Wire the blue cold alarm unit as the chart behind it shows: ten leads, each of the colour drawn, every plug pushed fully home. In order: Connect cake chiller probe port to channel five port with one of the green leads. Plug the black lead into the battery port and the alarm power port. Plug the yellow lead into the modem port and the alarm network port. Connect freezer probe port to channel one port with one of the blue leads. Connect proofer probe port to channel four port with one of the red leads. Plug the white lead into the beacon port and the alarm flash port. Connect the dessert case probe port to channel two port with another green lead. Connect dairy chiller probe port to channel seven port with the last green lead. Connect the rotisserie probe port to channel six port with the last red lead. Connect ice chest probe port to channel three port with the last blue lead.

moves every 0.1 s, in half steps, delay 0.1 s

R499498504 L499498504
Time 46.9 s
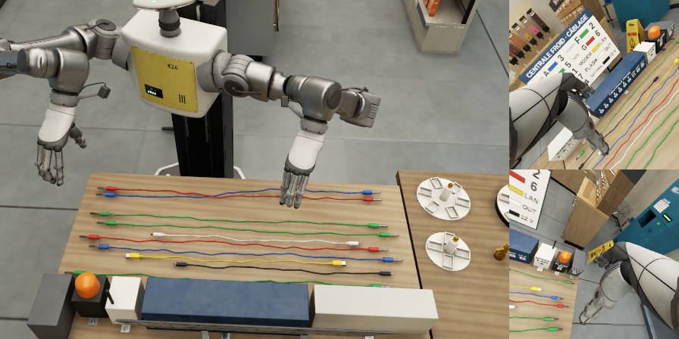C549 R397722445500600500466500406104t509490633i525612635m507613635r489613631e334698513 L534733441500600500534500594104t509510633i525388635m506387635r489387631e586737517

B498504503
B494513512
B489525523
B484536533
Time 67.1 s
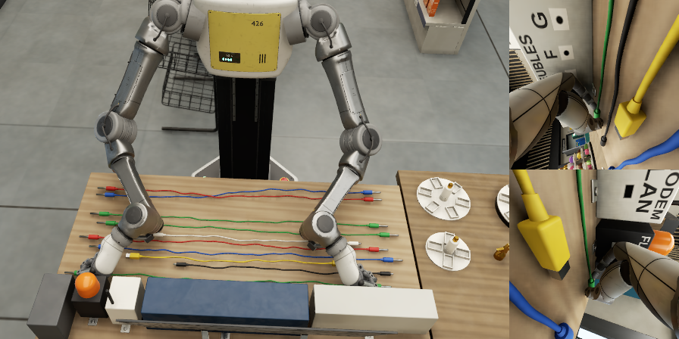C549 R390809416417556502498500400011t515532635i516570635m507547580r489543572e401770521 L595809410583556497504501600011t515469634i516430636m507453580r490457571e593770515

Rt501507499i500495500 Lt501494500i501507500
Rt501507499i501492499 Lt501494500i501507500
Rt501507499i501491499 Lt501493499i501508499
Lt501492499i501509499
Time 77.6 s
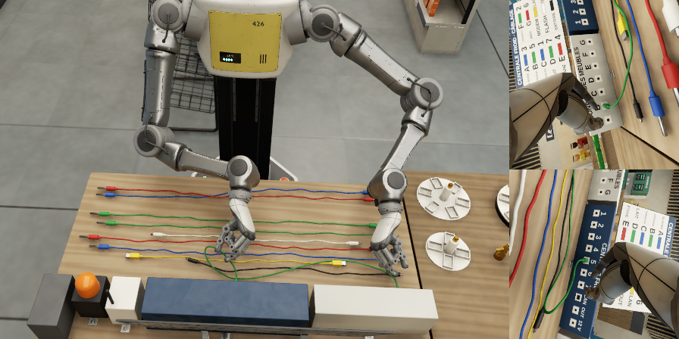C549 R490788422439555443568500427010t515532634i517570636m507547580r489544571e431774514 L609790414553555435577500564010t515468635i516430636m507453580r489457571e639745539

R464500509500540502500 L496494522500464500500
R462500507498540502500 L496498520498466498500
R462502505498540502500e534490489 L496508514500466498500
R462504505500540502500 L496518506500464498500
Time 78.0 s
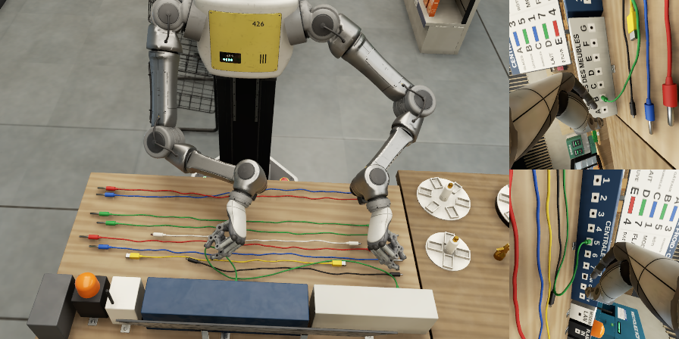C549 R481789425424554464543500410010t515532634i517570636m507547580r489544571e439775514 L609789419568554451558500582010t515468635i516430636m507453580r489457571e634751538

R462506503500540500500 L496522500500464498500
R464512505500538500500 L494524498500464498500
R470518505498538502500 L494522498500464498500
R474524503498538502500 L494522498498466498500
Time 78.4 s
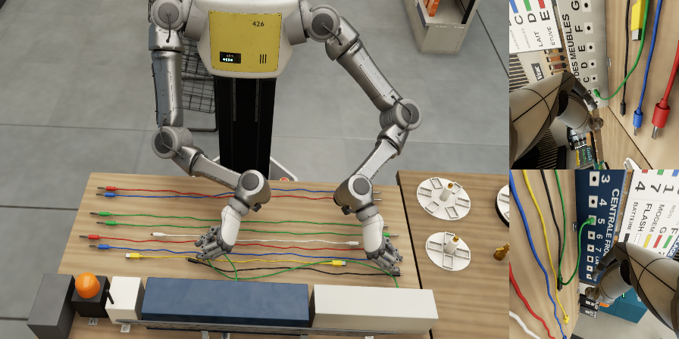C549 R472792426416554491511501401010t515532634i517570636m507547580r489544571e445773513 L610795420580554474531500595010t515468635i516430636m507453580r489457571e625760532

R484528498500538502500 L496522496498466498500
R494530498500538500500e562464479 L496518494500466498500e443516457
R498526498500528500500e548464479 L496514496500474498500
R498520500500518500500e534472485 L496510498500484498500
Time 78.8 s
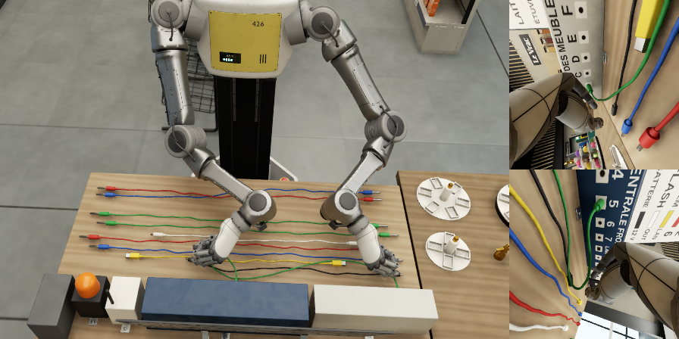C549 R470798427417553515483500401010t515532634i517570636m507547580r489544571e457769510 L610799420584553495506500600010t515468635i516430636m507453580r489457571e613765525

R498510502e518482490 L496506502500492500500
R498504502498502498500e506490494
Re502494496 L500498502
R498500502500500500500
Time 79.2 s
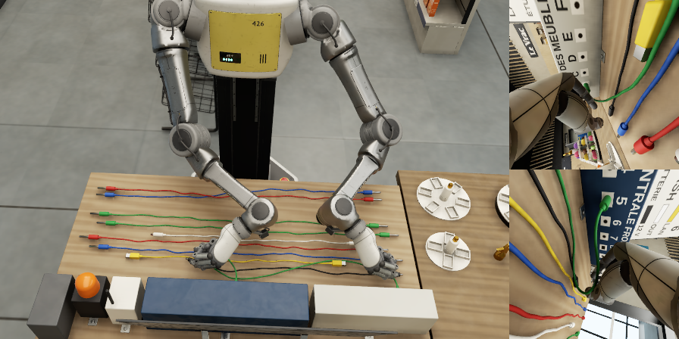C549 R470801427417553519477500403010t515532634i517570636m507547580r489544571e460765508 L609801420585553500500500600010t515468635i516430636m507453580r489457571e609766522

hold
L498498502
R492498502
R468504497496502500500 L506502504
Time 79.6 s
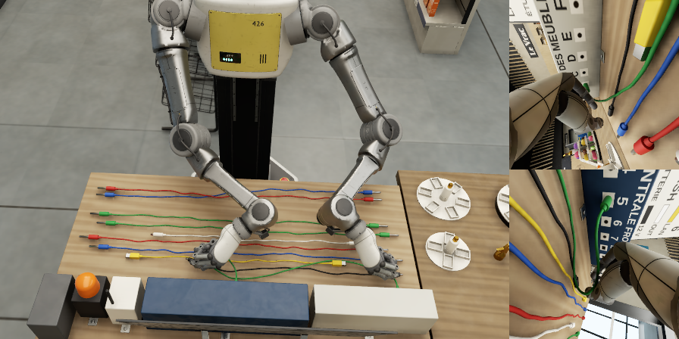C549 R469801426417553519477500403010t515532634i517570636m507547580r489544571e460765508 L609801420585553499500500600010t515468635i516430636m507453580r489457571e609766522

R446512491490504502500 L512508506
R440522489488504502500 L514510506500498500500
R448530493490502502500 L512512504i500501500
R466530497494500502500 L508514502500500498500
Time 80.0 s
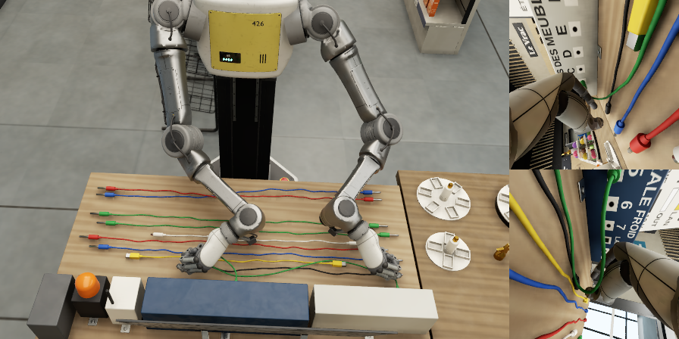C549 R459805424417553518474493404010t515532634i517570636m507547580r489544571e455767508 L612803421585553500500500600010t515468635i516430636m507453580r489457571e610767523

R486526504 L506514504500500496500
R502514516 L502514504500500494500
R511504528 L498512502500500494500
R523502530 L496510500500500496500
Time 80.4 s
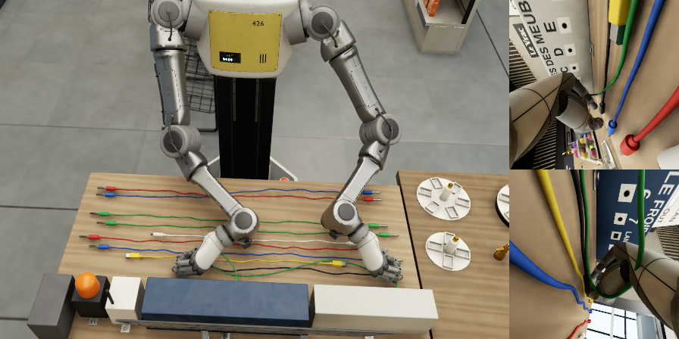C549 R457809426417552517475491404008t516534634i517570636m507547580r489544571e453769510 L613807421586551500500500600010t515468635i516431636m507453580r489457571e609768524

R532502523 L494510500500500496500
R538504511504500502500t499496501 L490508500500500494500
R538504499508500506500e552472485 L488506498
R534506493510502506500t499496501e558462483 L486506496500500496500
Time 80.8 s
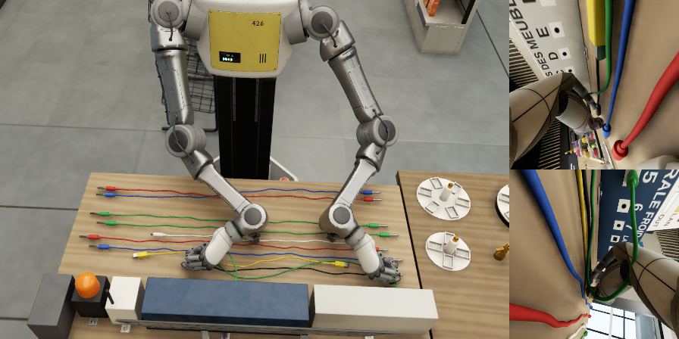C549 R464809429416551518475493403009t516533634i517570636m507547580r489544571e456770511 L612809421588548500500501600010t515468635i516431636m507453580r489457571e607769523

R526506493510502504500e556464487 L486506496500500494500
R518506498510500502500e544472493 L488502498
R510504500506500502500e534480495 L490502502
Rt500501500i500499500
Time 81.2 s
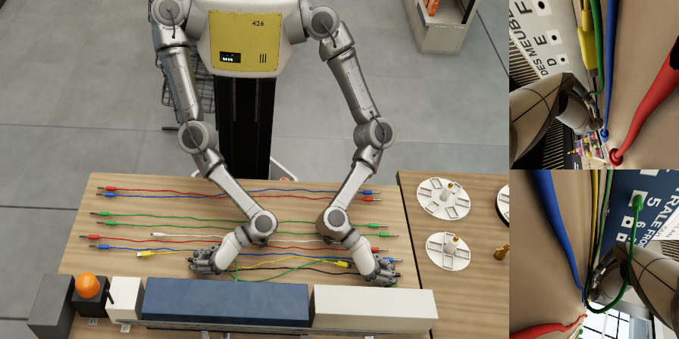C549 R469810427414545522475499403013t515529635i516570636m507547580r489544571e466763508 L610810420589545500499501600010t515469635i516431636m507453580r489457571e604769521

R502502502 L496502502t500499499i499500499
Rt501504500i501497500 Lt501497500i500502500
Rt501507500i501494500 Lt501494500i501505500
Rt501508499i501493499 Lt501495500
Rt501509499i501491499 Lt501493500i501506500
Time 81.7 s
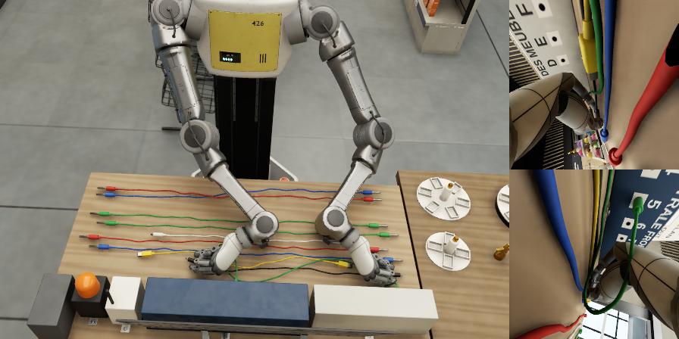C549 R469810427414545522475499403013t515530635i516570636m507547580r489544571e468762508 L610810420589545500500501600010t515469635i516432635m507453580r489457571e604770521

Rt502509499i501492499 Lt502492499i501506500
Ri501493499 Li501507499
R498504502t501509499i501492499 Lt502491499i501508499
Rt502509499 Li501507499
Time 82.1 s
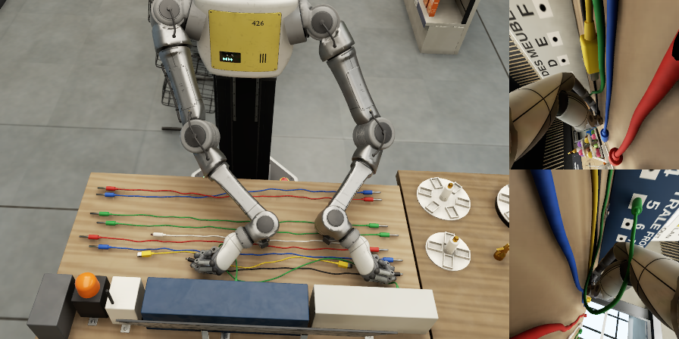C549 R469810427414545522475499403005t516534636i517564636m507547580r489544571e468762508 L610810420589545500500501600003t516464635i517437636m507453580r489457571e604770521

Rt502510499i501492499 Lt501493498
Rt502511499i501494499 Lt502484495i502514495m500500498r500500498
Rt502513496i502490497m500500499 Lt503476492i504522492m500500496r500500497
Rt502520493i503483493m500500496r500500497 Lt503474491i504523490r500500497
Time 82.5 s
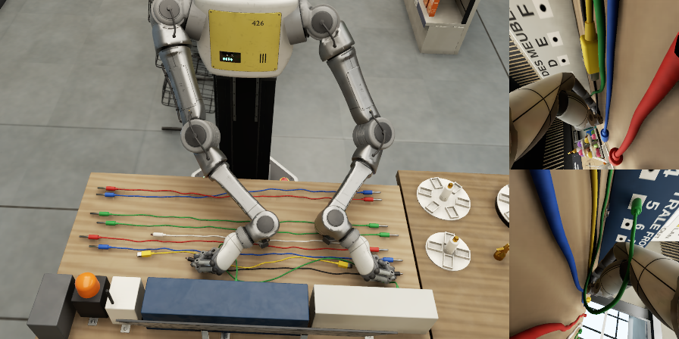C549 R469810427414545522475499403002t516536637i517561637m507547580r489544571e468762508 L609810420589545500500501600001t516463635i517439636m507453579r489457570e604770521

Rt503526490i504477490 Lt503475491m500500497r500500497
Rt503525490m500500497r500500497 Lt503476491i502523490m500500497r500500497
Rt503525491i504477491m500500497r500500497 Lt503476491m500500497r500499497
Rt503525490i502477490m500500497r500500497 Lt503476491m500500497r500499497
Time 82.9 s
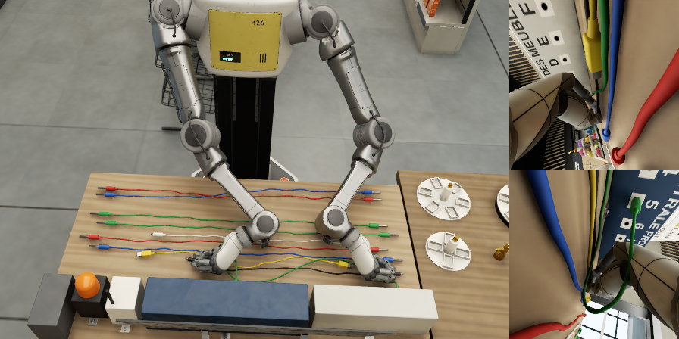C549 R469809427413545522474499403000t516539635i519560636m507547576r489544568e468762508 L610809420589545500499502600000t517461635i520440637m507453575r489457566e604769521

Rt503525491m500500497r500500497 Lt503476491m500500497r500499497
Rt503525491m500500497r500501497 L498508502t503476491m500500497r500499497
Rt503525491m500500497r500501497 Lt503476491m500500497
R498502502t502525491m500500497r500501497 L498500502t503476491m500499497r500499498
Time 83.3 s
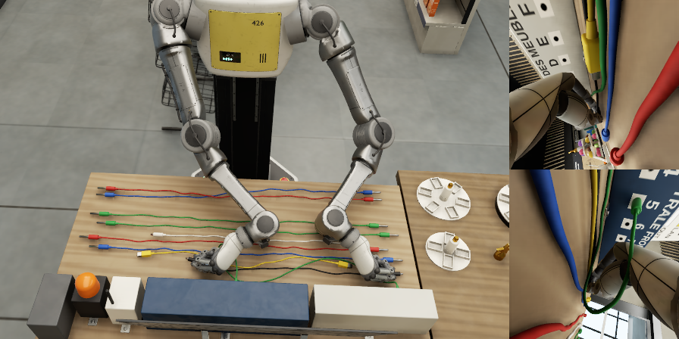C549 R469809427414545522475499403000t516538635i518560636m507547573r489544564e469762508 L610809420589545500499502600000t516461635i519440636m507453571r489455562e604770521

R498494502t502525491m500500497r500501498 L498486502t503476491r500499499
R498480502502496498500t502525491m500501497r500501498e472500489 L498462502502504502500t503476491m500499499r500499499
R498464504502490500500t502525491r500501499 L496432504502510500500t502479493i501521492
R496452508500482500500t503523492i503479492 L478424516500516500500t502485496i500515495m500499499e540476509
